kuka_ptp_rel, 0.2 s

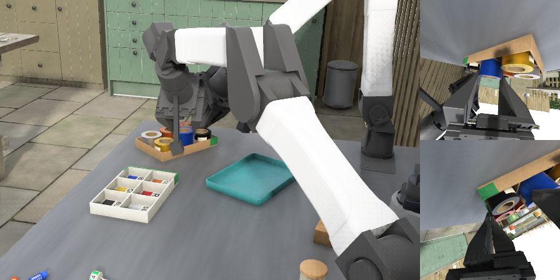R joints 8 6 129 6 101 41, 452 -252 26, 64 -11 -76, 50 81 30, 3. L joints 43 61 37 43 62 -29, 468 -166 47, 8 -71 -70, 99 13 -2, 44. Camera 142 748 414, 26 -89 -37, -96 -29 3

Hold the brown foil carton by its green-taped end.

R: GRIP(1.4)
L: PTP_REL {A1 0.00, A2 -0.05, A3 0.63, A4 -0.89, A5 0.00, A6 0.11}
L: GRIP(40.2)
